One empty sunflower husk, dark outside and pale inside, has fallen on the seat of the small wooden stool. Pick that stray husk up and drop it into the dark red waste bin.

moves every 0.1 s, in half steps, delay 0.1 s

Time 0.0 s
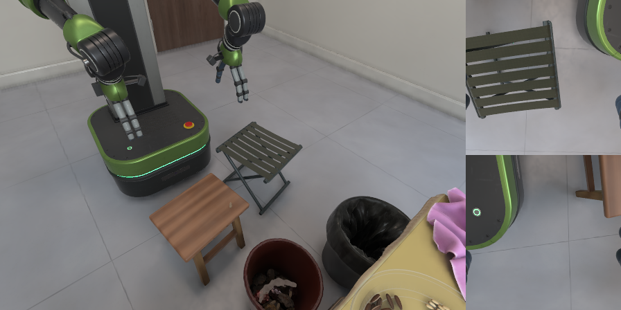C545 R424605389500600500557500418126t500425646i512574647m488574647e373512423 L501600430500600500443500582126t500575645i512426647m488426647e466512482

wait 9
R500496500 L501498496t500499500i500501500m500501500
R502480490495500493500 L502494476498494498500t500491500i500509500m500509500
R502458478490500486500 L506486448497486495500t500488500i500512500m500512500
R502432466483502479500 L510478416493476493500t500489500i500511500m500511500
R503414458478502474500 L514470393491468492500t500489500i500511500m500511500
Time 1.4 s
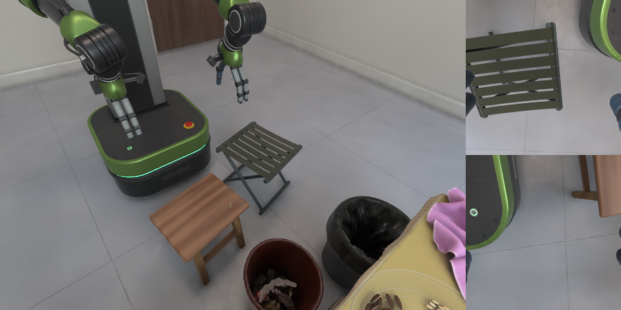C545 R425601387504600497557495418126t500425646i512574647m488574647e369512426 L501599425501600499439502579112t500566646i512436647m488436647e468512478

R504402450472502471500 L514466379493464495500t500489500i500511500m500511500
R506398448470500471500 L513462372492462497500t500489500i500511500m500511500
R507398446470500471500 L511458372494460497500t500489500i500511500m500511500
R507398446470500473500 L509456374494458499500t500489498i500511497m500511497
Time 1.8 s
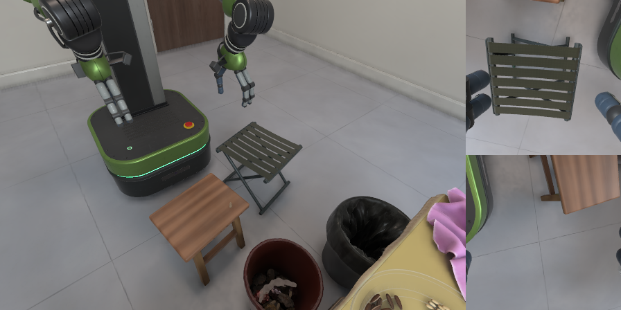C545 R426585378520596482554474420126t500425646i512574647m488574647e362511433 L504593405506600496424507565087t500553646i512448647m488448647e474509465

R507396446468502472500 L507452373496458501500t500489494i500511493m500511493
R506396448468502474500 L504450375497458504500t500488488i500512487m500512487
R506398448466502474500 L500446374499458504500t500488485i500512486m500512486
R506398448465502476500 L498444376499456506500t500489489i500511490m500511490
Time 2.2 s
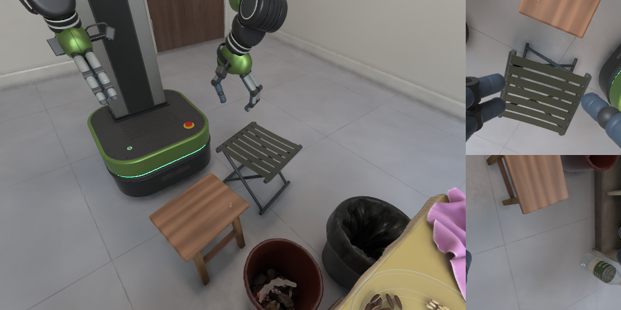C545 R428568369535587466548452426126t500425646i512574647m488574647e358510439 L505586384506600496411507545057t500538638i512464638m488464638e481503450

R506398448465502476500 L496442378501456508500t500489494i500511495m500511495
R506400448465502478500 L495442382503458509500t500490498i500510499m500510499
R505416456470500483500 L494448400503464509500t500495500i500505500m500505500
R504434466476500486500 L495456422503472509500t500495500i500505500m500505500
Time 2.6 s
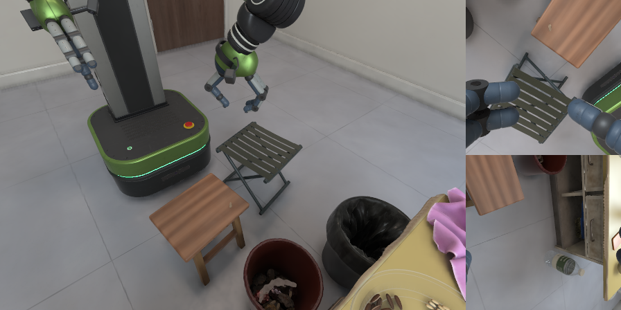C545 R429551360545574450539433437126t500425646i512574647m488574647e356509443 L504577363503600499402503521031t500525629i512477631m488477631e487491433

R504458478483500491500 L495472455501482506500t500498499i500501499m500501499
Lt500492496i500506498m500506498
Lt500498499i500502500m500502500
Lt500493497i500505498m500505498
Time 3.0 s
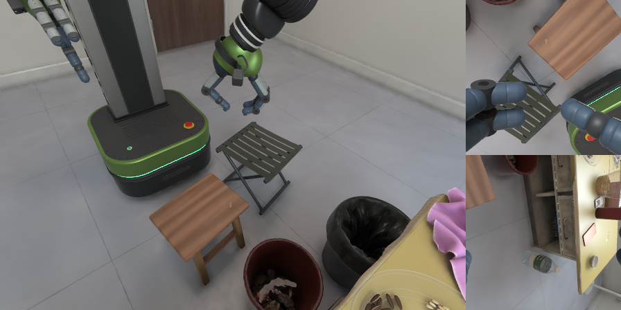C545 R430544356548567444536426443126t500425646i512574647m488574647e356509444 L504572355500600500401500511022t500520627i512481629m488481629e489486427

Lt500500501i500500501m500500501
L500498502t500495499i500504499m500504499
Lt500503503i500498502m500498502
hold
R499498504
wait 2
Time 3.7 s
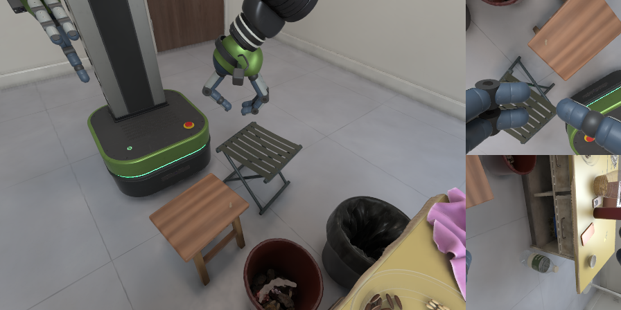C545 R430544356548567443536426443126t500425646i512574647m488574647e356509444 L504572355500600500401500511022t500520630i512481631m488481631e489486428

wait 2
Le500504498
R498496502e505514497 Le497516504
Re505526493 L500496502e497532508
Re508538491 Le494546511
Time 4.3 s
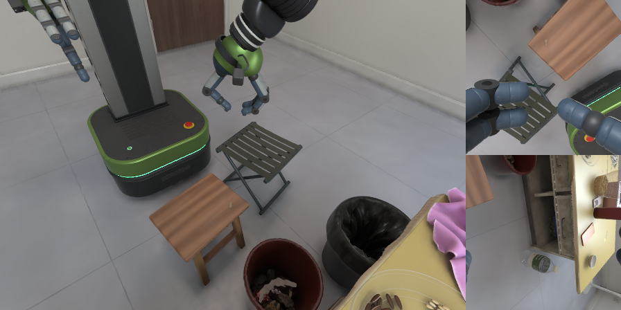C545 R430544356548567443536426443126t500425646i512574647m488574647e356511444 L504572355500600500401500511022t500520630i512481631m488481631e488489428

Re510546489 L500496500e494554511
Re510552486 Le494558511
Re512552486 Le496556510
R502498500e513550484 Le497552508
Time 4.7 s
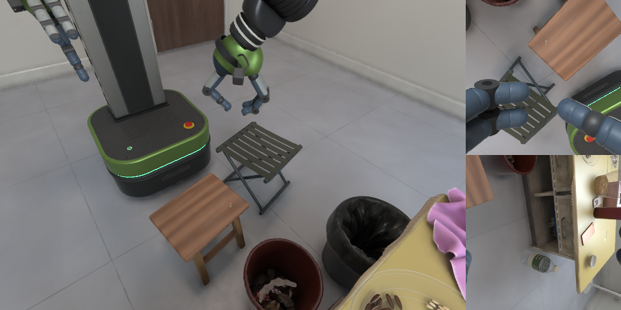C545 R430544356548567443536426443126t500425646i512574647m488574647e357518442 L504572355500600500401500511022t500520630i512481631m488481631e487498431

Re510544486 L500500502e497544506
R500502502e510536487 Le500536502
Re508526491
hold
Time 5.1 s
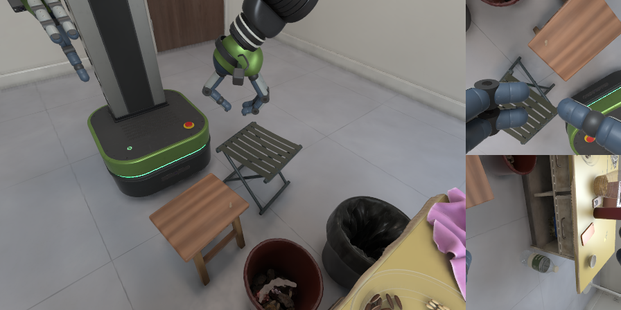C545 R430544356548567443536426443126t500425646i512574647m488574647e359525440 L504572355500600500401500511022t500520630i512481631m488481631e487505432

hold
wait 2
R500502502 L500502502
R500508502e502508498 L500508502e500504498
R500516502e502518498 L500516502e500514498
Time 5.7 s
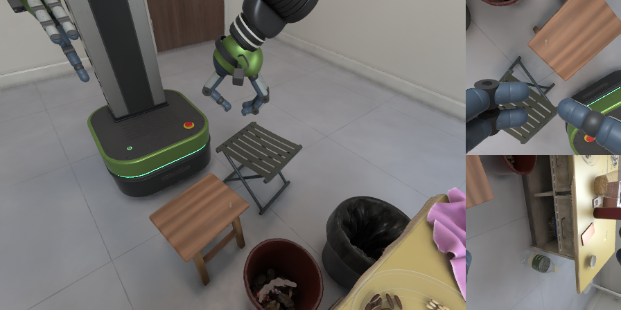C545 R430544356548567443536426443126t500425646i512574647m488574647e359526440 L504572355500600500401500511022t500520630i512481631m488481631e487506432

R500526502e503528496 L500524502e500526498
R500534500e503538496 L500534500e500534498
R500544500e503546496 L500544500e500544498
R500552502e502552498 L500552502e500550498
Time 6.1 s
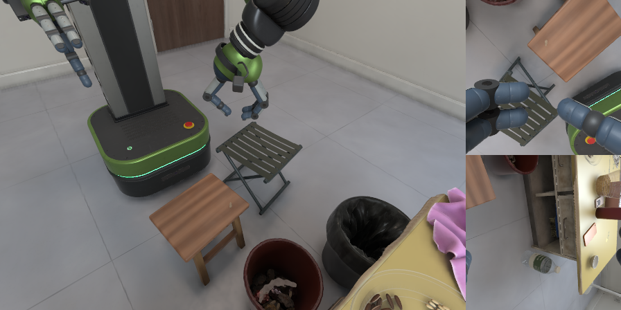C545 R430549356548567443536426443126t500425646i512574647m488574647e359531440 L504577355500600500401500511022t500520630i512481631m488481631e487511432

R500560502e500554500 L500560502e500552498
R500566502e498554502 L500564502e501552496
R500562502e500554500 L500560502e501552496
R500558502e500554500 L500558500e501552496
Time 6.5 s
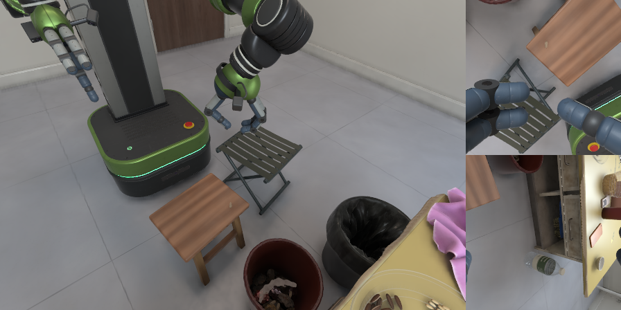C545 R430559356548567443536426443126t500425646i512574647m488574647e358540441 L504587355500600500401500511022t500520630i512481631m488481631e487520432

R500554502e502554498 L498556502e500552498
R500550502e502554498 L498552502e500552498
R500552500e502554498 L500550502e500552498
R500550500e503554496 L500548502e500552498
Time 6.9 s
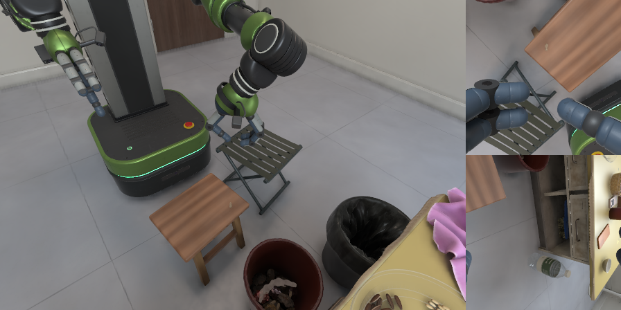C545 R430569356548567443536426443126t500425646i512574647m488574647e358549441 L504597355500600500401500511022t500520630i512481631m488481631e487529432

R500552500e502554498 L500552502e500552498
R500550502e502554498 L500552502e500552498
R498550502e502554498 L500552502e500552498
R498554502e502554498 L500552502e500552498
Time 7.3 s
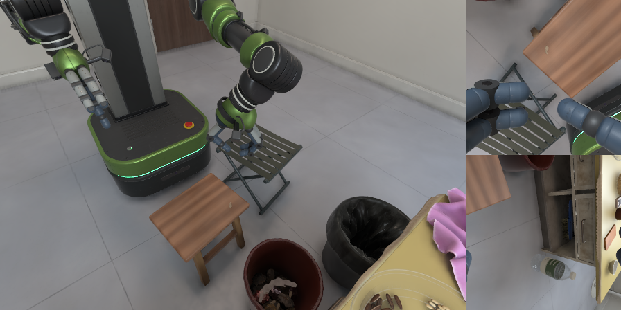C545 R430577356548567443536426443126t500425646i512574647m488574647e358558441 L504606355500600500401500511022t500520630i512481631m488481631e487538432

R500554502e502554498 L500552500e500552498
R500552502e502556498 L500552500e500552498
R500554502e502556498 L500554500e500552498
R500552500e502556498 L500552502e500554498
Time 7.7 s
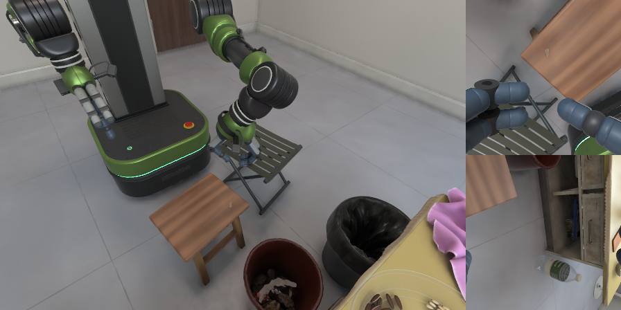C545 R430586356548567443536426443126t500425646i512574647m488574647e358567441 L504615355500600500401500511022t500520630i512481631m488481631e487547431

R500556500e502554498 L500554502e500554498
R500552500e502554498 L500552502e500552498
R500550502e502554498 L500552502e500552498
R500552502e502554498 L500552502e500552498
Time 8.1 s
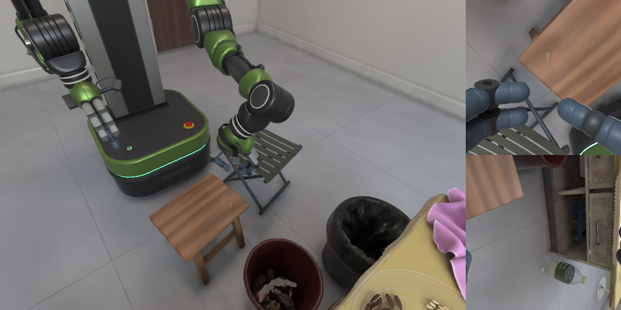C545 R430596356548567443536426443126t500425646i512574647m488574647e358576441 L504624355500600500401500511022t500520630i512481631m488481631e487556431

R500550502e502554498 L500550502e500552498
R500552502e502554498 L500550500e500552498
R500552502e502554498 L500552500e500552498
R500552500e502556498 L500552500e500552498
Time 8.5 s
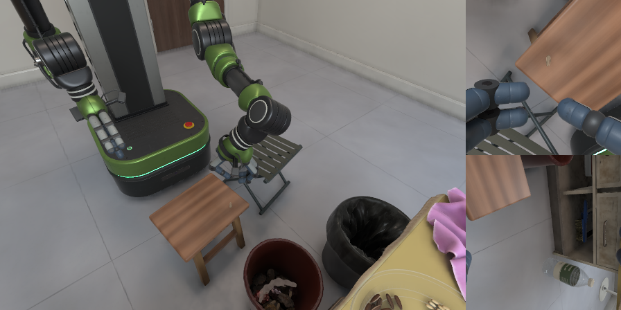C545 R430604356548567443536426443126t500425646i512574647m488574647e358585441 L504632355500600500401500511022t500520630i512481631m488481631e487565431

R500554500e502554498 L500554502e500554498
R500554500e502554498 L500552502e500552498
R500552502e500554498 L500552502e500552498
R500552502e500554498 L498552500e500552498
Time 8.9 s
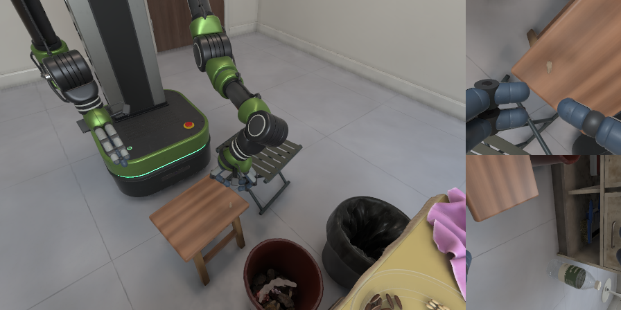C545 R430613356548567443536426443126t500425646i512574647m488574647e358594440 L504641355500600500401500511022t500520630i512481631m488481631e487574431

R500552502e500554498 L498552500e500552498
R500552500e502554498 L500550500e500552498
R500548500e502554498 L500548502e500552500
R498542500e505554497 L500542502e500552500
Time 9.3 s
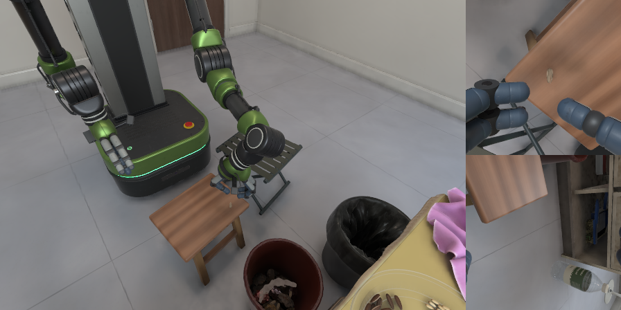C545 R430622356548567443536426443126t500425646i512574647m488574647e358603440 L504650355500600500401500511022t500520630i512481631m488481631e487583431

R498534502e505550495 L500534502e500548500
R500526502e503538496 L500524500e500536500
R500516502 L500514500
hold
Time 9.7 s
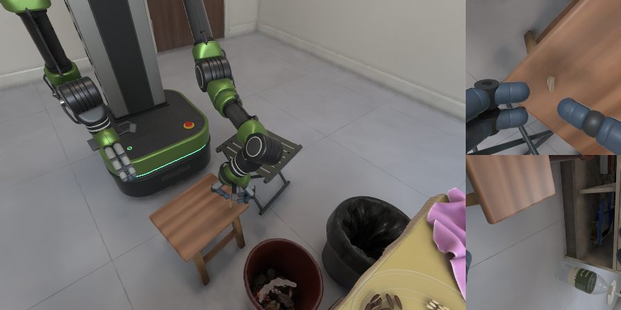C545 R430628356548567443536426443126t500425646i512574647m488574647e359610440 L504656355500600500401500511022t500520630i512481631m488481631e487590432

hold
hold
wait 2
L498502502500498500500
L498506502500496500500
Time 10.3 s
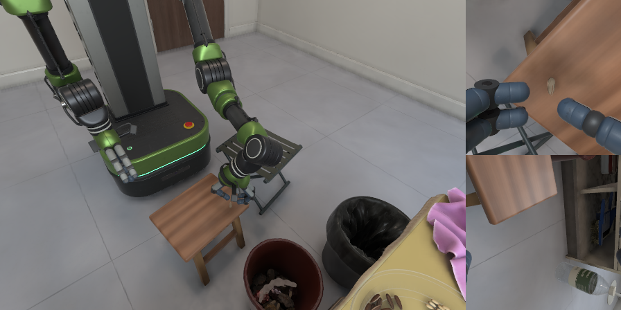C545 R430628356548567443536426443126t500425646i512574647m488574647e359610440 L504656355500600500401500511022t500520630i512481631m488481631e487590432

L495510503500492500500
L495512503500490500500
L493512505500490500500
L493512505500492500500
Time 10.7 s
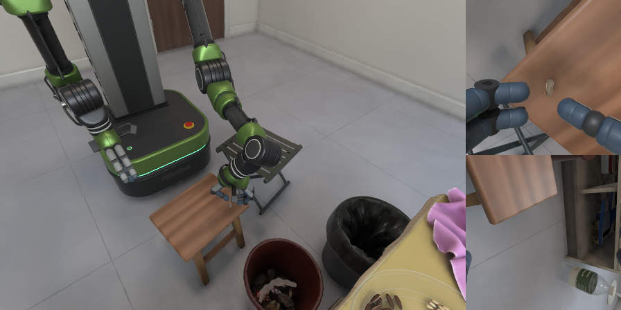C545 R430628356548567443536426443126t500425646i512574647m488574647e359610440 L503658356500600500400500507022t500520630i512481631m488481631e486591433

L493512505500492500500
L493514505500490500500
L495514505500490500500
L495514503
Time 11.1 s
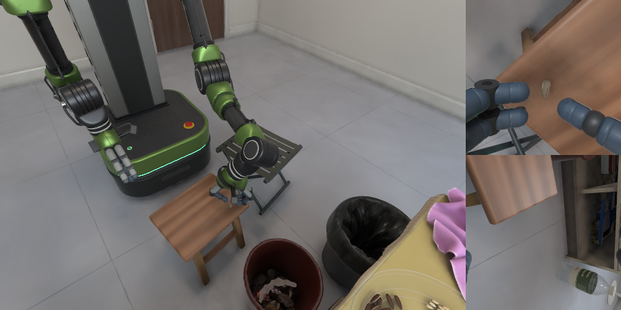C545 R430628356548567443536426443126t500425646i512574647m488574647e359610440 L502661356500600500400500502022t500520630i512481631m488481631e485592434

L498512502
L498512500
L500514500
L500514500
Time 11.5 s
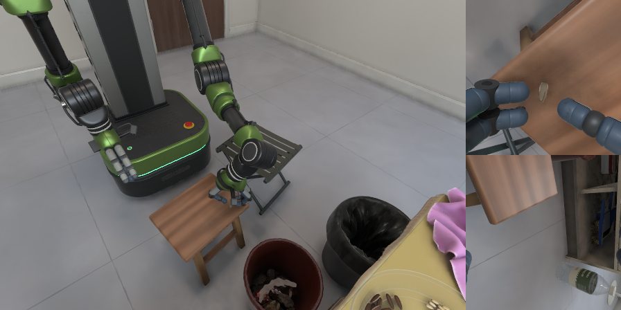C545 R430629356548567443536426443126t500425646i512574647m488574647e359610440 L501663357500600500400500500022t500520630i512481631m488481631e485592434

L500514502
L500512502
L500512502
L500510500
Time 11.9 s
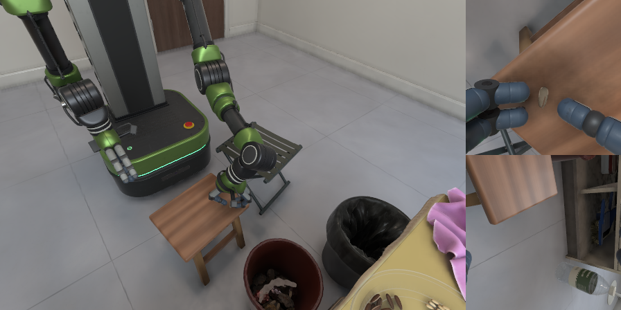C545 R430629356548567443536426443126t500425646i512574647m488574647e359610440 L501665357500600500400500500022t500520630i512481631m488481631e485592434

L500510500
L500508500
L500508502
L500508500
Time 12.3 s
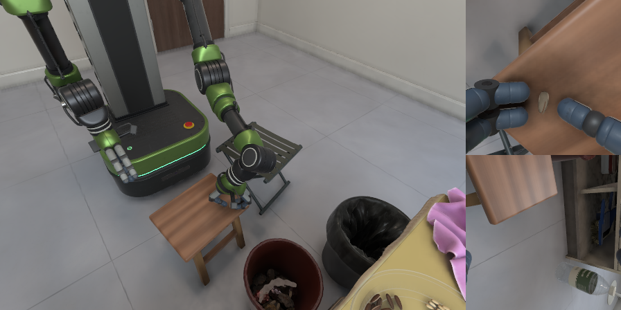C545 R430629356548567443536426443126t500425646i512574647m488574647e359610440 L501667357500600500400500500022t500520630i512481631m488481631e486592433

L500498500
hold
hold
L500498502
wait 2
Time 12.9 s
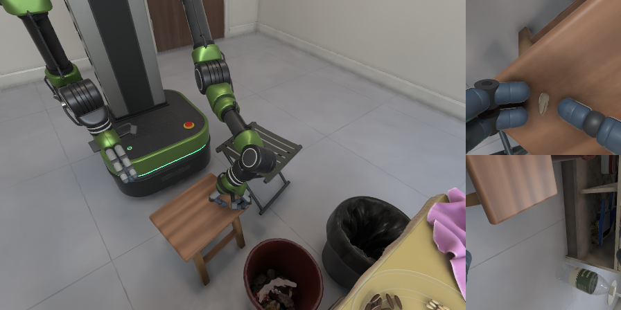C545 R430629356548567443536426443126t500425646i512574647m488574647e359610440 L501667357500600500400500500022t500520630i512481631m488481631e486592433

hold
L499500504
L499500506t500497500i500504500m500504500
Lt500495500i500505500m500505500
Lt500495500i500505500m500505500
Lt500495500i500505500m500505500
